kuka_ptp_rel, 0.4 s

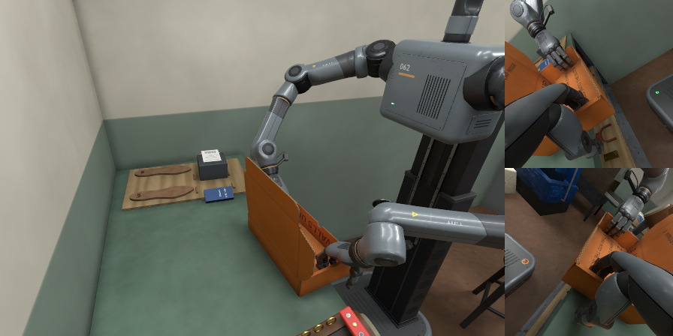R joints 57 53 -96 76 -49 38 88, 484 -117 887, 0 -5 -100, -9 99 -5, 53, tips 16 15 123, 27 83 124, 6 84 126, -16 83 121. L joints 6 45 -29 107 69 -65 -54, 443 192 889, 0 4 -100, -15 99 4, 53, tips 17 -15 124, 27 -84 125, 6 -84 126, -16 -83 121. Torso joints 819. Base. Camera 847 588 1495, -30 -82 -48, -94 34 2

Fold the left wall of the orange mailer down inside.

R: PTP_REL {A1 -0.35, A2 1.59, A3 0.56, A4 0.34, A5 0.39, A6 0.92, A7 -1.22}
R: GRIP(38.4)
R: SET_index({index_x -0.2, index_y -4.2, index_z 0.3})
R: SET_middle({middle_x 0.0, middle_y -4.5, middle_z -1.3})
R: SET_ring({ring_x 0.5, ring_y -4.3, ring_z -0.6})
L: PTP_REL {A1 -0.53, A2 1.26, A3 1.08, A4 0.32, A5 1.41, A6 -0.52, A7 -1.11}
L: GRIP(38.1)
L: SET_index({index_x -0.3, index_y 3.3, index_z -0.8})
L: SET_middle({middle_x 0.0, middle_y 4.3, middle_z -2.3})
L: SET_ring({ring_x 0.4, ring_y 3.9, ring_z 0.5})
